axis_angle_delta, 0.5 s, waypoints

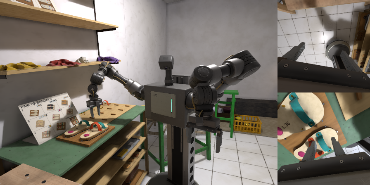R 431 -416 126, 0 1 -100, -100 -2 -1, 46. L 456 439 191, 0 0 -100, 0 -100 0, 110. Base. Camera 1094 710 568, -70 -68 -22, -69 72 -5

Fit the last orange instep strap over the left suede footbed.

right position: -9.7 -11.1 -0.7; rotation: -0.01 0.01 -1.00 34.2
left position: 0.0 0.1 0.0
base: 0.0 0.0 0.0
